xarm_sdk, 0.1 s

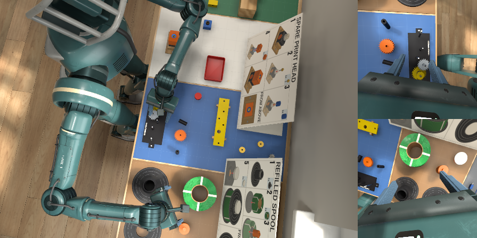R 378 -489 172, 29 17 -94, 50 -86 0, 110. L 264 -164 94, -11 -42 -90, -97 22 1, 62. Base. Camera 382 -445 1368, -3 22 -98, 99 16 1
right.set_servo_cartesian([378.0, -488.7, 172.2, -179.9, -19.9, 30.2])
right.set_gripper_position(850)
left.set_servo_cartesian([263.8, -164.0, 93.7, 179.2, -25.6, -102.5])
left.set_gripper_position(478)
base.move(0.0, 0.0, 0.0)

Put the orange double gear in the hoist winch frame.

right.set_servo_cartesian([378.2, -488.4, 172.1, -179.9, -20.0, 30.2])
left.set_servo_cartesian([285.4, -175.6, 92.5, 179.3, -25.0, -93.7])
left.set_gripper_position(544)
base.move(-0.1, -0.2, 0.0)
